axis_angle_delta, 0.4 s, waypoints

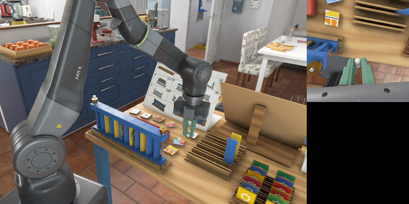R 406 -306 984, -1 1 -100, 3 -100 -1, 13. Base. Camera -245 -451 1429, 82 35 -45, 41 -91 3

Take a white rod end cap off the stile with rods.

position: 0.3 -3.9 -11.5; rotation: -0.79 -0.62 -0.04 0.5; gripper: 0.8
base: 0.0 0.0 0.0
